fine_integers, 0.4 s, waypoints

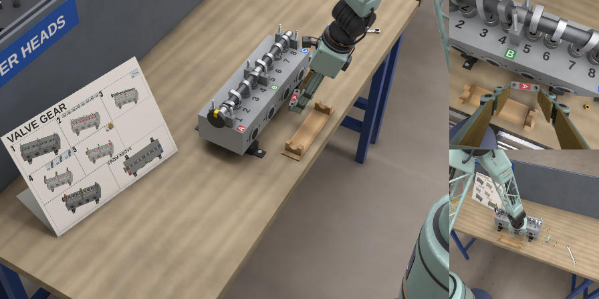R 611 -255 69, 32 7 -95, 23 -97 1, 73. Camera 59 1106 1438, 35 -58 -74, -86 -51 0
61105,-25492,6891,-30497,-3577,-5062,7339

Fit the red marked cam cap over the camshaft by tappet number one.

62698,-20665,21159,-29507,-7875,-4200,6448
